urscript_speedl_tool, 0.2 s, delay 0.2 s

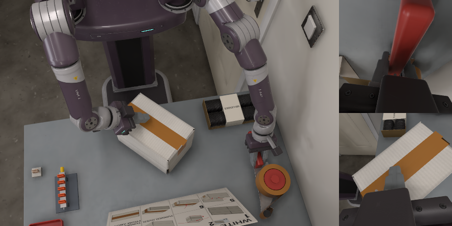R -69 1001 444, 69 66 29, 38 1 -92, 0. L 334 1168 354, 7 90 -43, 98 0 18, 26. Base. Camera 1205, 1 91 42, 100 -1 0

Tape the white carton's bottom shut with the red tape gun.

speedl(in_tool([0.000, 0.000, 0.000, 0.00, 0.00, 0.00]), a=5) # right
rq_move(255) # right
speedl(in_tool([0.007, 0.000, 0.011, 0.00, 0.00, 0.00]), a=5) # left
rq_move(254) # left
set_base([0.000, 0.000, 0.00])
